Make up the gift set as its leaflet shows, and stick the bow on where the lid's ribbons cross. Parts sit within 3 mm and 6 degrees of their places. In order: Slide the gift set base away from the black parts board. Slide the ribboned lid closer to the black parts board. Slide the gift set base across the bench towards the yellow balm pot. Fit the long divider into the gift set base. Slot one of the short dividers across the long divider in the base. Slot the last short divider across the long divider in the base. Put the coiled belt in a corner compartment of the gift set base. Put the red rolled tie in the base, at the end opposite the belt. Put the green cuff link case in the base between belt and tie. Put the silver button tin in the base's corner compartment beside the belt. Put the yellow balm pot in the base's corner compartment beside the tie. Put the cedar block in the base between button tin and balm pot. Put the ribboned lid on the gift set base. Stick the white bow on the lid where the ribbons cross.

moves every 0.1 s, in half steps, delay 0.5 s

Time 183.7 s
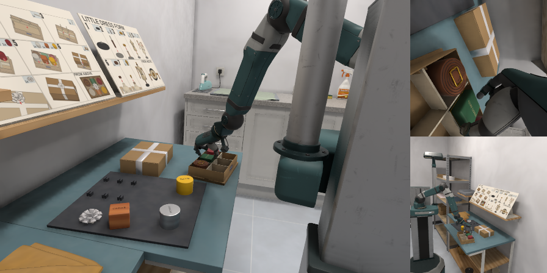C517 R506596490518585549406500534035t515512624i515581626m506543574e549471425

Rt501509499i501491499m500500497
Rt501511499i501490499
Rt501511499i501489499m500500497
Rt501511499m500500497
Rm500500497
Rt500507499i500493499m500500497
Rm500500497
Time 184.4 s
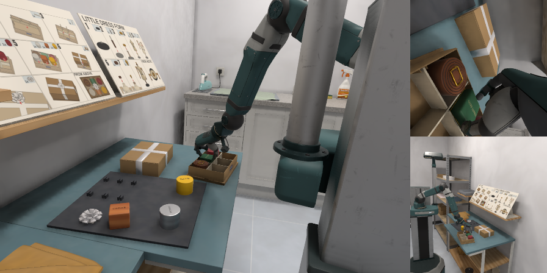C517 R506596490518585549406500534029t515516624i515577625m506543572e549471425

Rt500505499i500495499
R500502500497502503500m500501499
R500500500494506502500t501505500i501496500m500501501
Rt501507500i501494500
R499500498498502501500i501492499m500501500
Rt502507499m500500499
Ri501493499
Rt502506500i501495500
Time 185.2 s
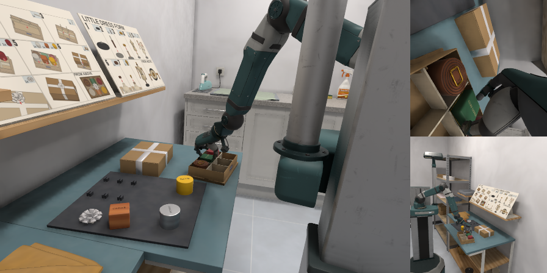C517 R506596490518586549406500534029t514516624i514577625m506543566e549471425

Rt500502500i500498500
Rt500499500i500501500m500500501
Rt500497500i500503500
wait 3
Rt501500500m500500504
Rm500499505
Rt501500500m500500505
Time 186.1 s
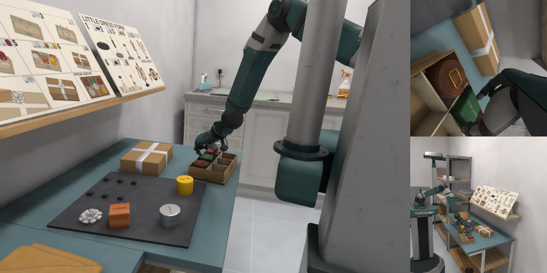C517 R506597490518587546407500536033t513514624i515579625m506544567e549471424

Rm500500504
R502496499m500500502
R497484487496502501500
R493470470493502504500
R485468442487504506500m500500501
R479474419481508508500
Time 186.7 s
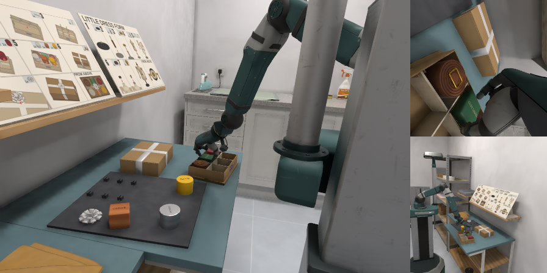C517 R506597490518587546407500536034t514513625i515580625m506544572e549471425

R477482410475514511500
R477490413472518513500
R479496421472522513500
R481498430473524515500
R483500439476524515500
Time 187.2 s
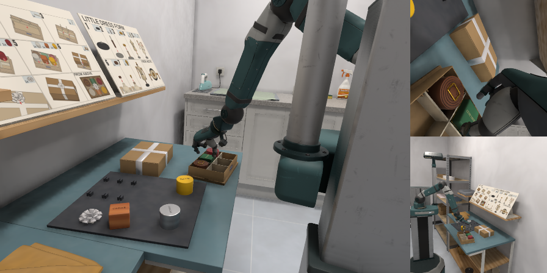C517 R504591481516590540408499539034t515513625i515580625m506544574e549465420

R484500443479524515500
R486500446479526515500
R488500448480528517500
R489500449481528518500
R489500449481526518500
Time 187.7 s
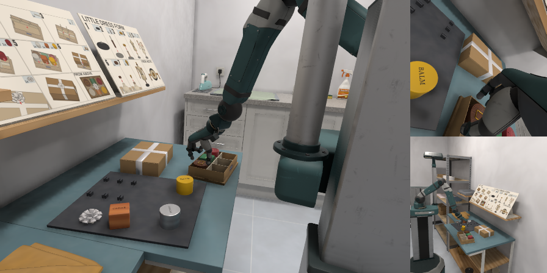C517 R498589459509599515417499555034t515513625i515580625m506544574e547458412

R489500449483526520500
R489500446484524521500
R488502442484524524500
R487502438484522524500
R485502432483520527500
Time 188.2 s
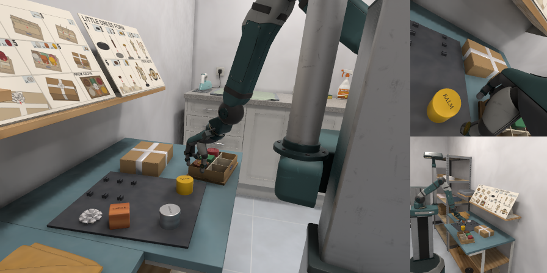C517 R495589445494600495432499574034t515513625i515580625m506544574e545456407

R483502423485516528500
R480502410483510530500
R476504400484506531500
R477504397486498527500
R476504403490494522500
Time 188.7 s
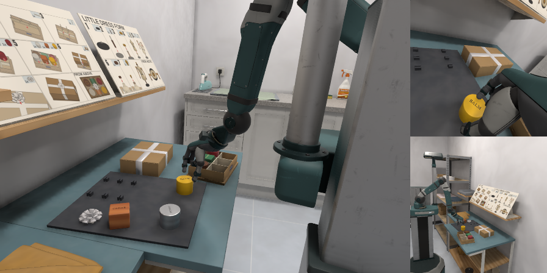C517 R491589429471594484450500587034t515513625i515580625m506544574e541455402

R480502420492492515500
R485502442495492509500
R491500468
R497500487498498501500
hold
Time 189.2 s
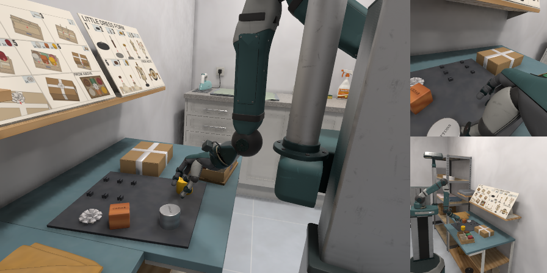C517 R485590405448581474455500589034t515513625i515580625m506544574e532460394

hold
R500512497t500494500i500506500
R502522496t500493500i500507500
R502528499
R502528499
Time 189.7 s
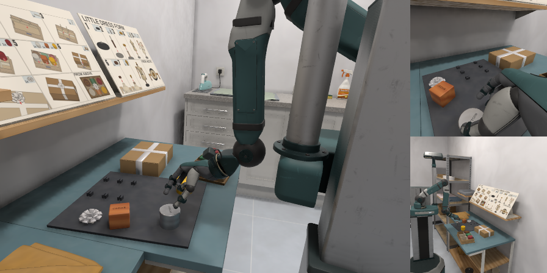C517 R482590395444577469451500587034t515513625i515580625m506544574e527463388

R500526500
R502526499
hold
R500504500
hold
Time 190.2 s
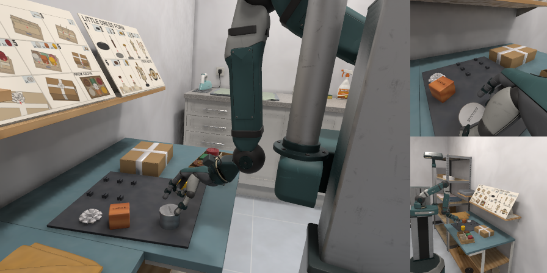C517 R482594394444577469451500587043t514507625i515587625m506544574e524467389

hold
Rt500510500i500496500
hold
Rt500504500i500496500
Rt500502500i500495500
Rt500502500i500495500
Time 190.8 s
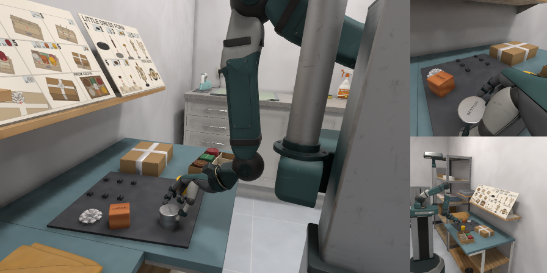C517 R482598394444577469451500587044t515506625i515587625m506544574e521472389

Rt500498500i500499500
Rt501502500i501497500m500500499
Rt501506499i501493499m500500497
Rt501510499i501490499
Rm500500497
R500500500t501511499i501489499m500500497
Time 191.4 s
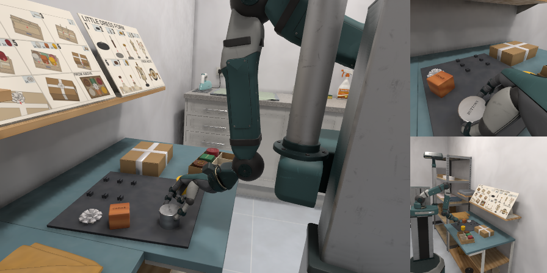C517 R482598394444577469451500587034t515513625i515581626m506544574e521472389

Rm500500497
Rm500500497
Rt500510499i500491499m500500497
Rt500509499i500492499m500500497
R501488502t500508499i500493499m500500497
R504466507500502500500m500500497
R509448524501506502500t501507499m500501498
R517440546500512500500
R525448568500518500500i501493500
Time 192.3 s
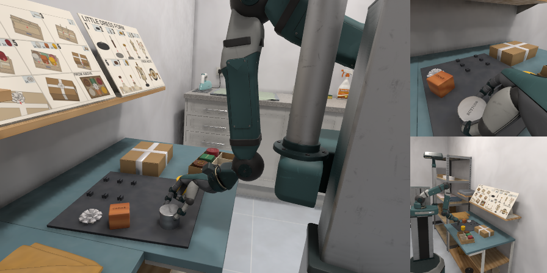C517 R482599394444577469451500587031t515515624i515579625m506544567e521472389

R533464587500524500500m500500501
R538478596500526500500
R542488600500528500500
R545496601500528500500
R548500601500526500500
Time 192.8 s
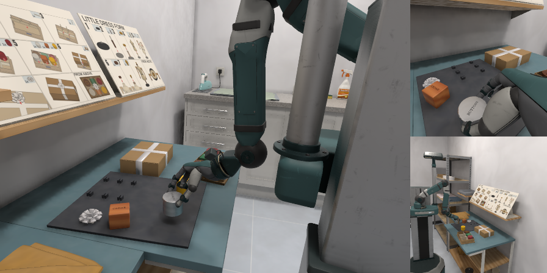C517 R484591398443577471454500589032t515515624i515579625m506544564e528463391

R551500601502526499500
R554500598502526499500
R557500596500526500500
R558500597500526500500
R558500595502524499500t500506499m500500501
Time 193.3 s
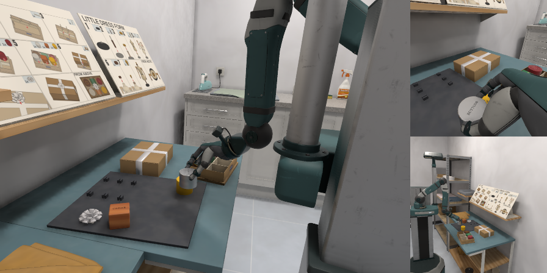C517 R494583424437576485477500597032t515515624i515579626m506545564e539457402

R557500590502522499500
R550500575500520500500
R539498556500514500500
R527500535502508499500
hold
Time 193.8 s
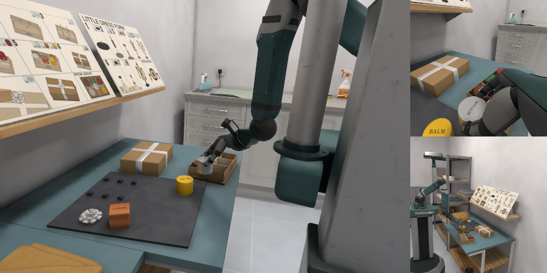C517 R507584450436577500500501600032t515515624i515579626m506545564e549458414

hold
hold
R503498500
hold
R500508500
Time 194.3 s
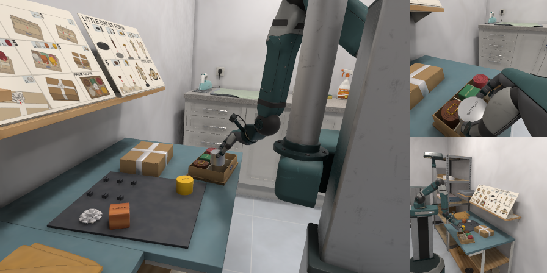C517 R517584467437577509515500599032t515514624i515579626m506545565e557459420

R502526499500502503500
R502540499
R502542499
R500540500
R500540500
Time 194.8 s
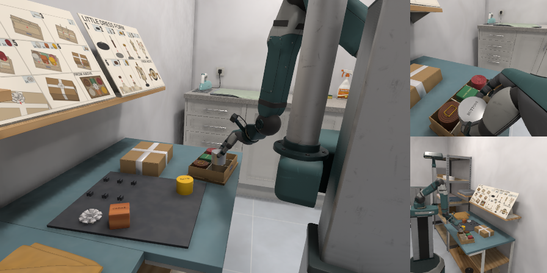C517 R518584468437577510515500599032t515514624i515579626m506545565e558459420

R501530502
R503514500
R502502499
hold
hold
